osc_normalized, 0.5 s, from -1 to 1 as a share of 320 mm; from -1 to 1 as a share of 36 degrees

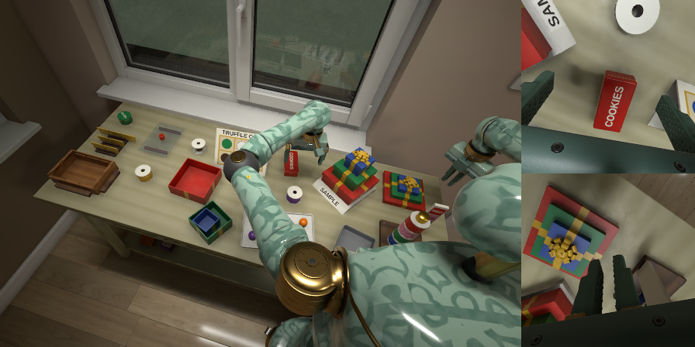R 523 -249 179, -1 1 -100, -82 -57 0, 13. L 579 215 124, -1 0 -100, -7 100 0, 110. Base. Camera -63 334 853, 61 3 -79, 11 -99 6

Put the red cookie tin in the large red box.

[0.000, 0.000, 0.000, 0.000, 0.000, 0.000, 0.77, 0.162, 0.107, -0.162, 0.001, -0.011, 0.014, -0.47, 0.000, 0.000, 0.000]
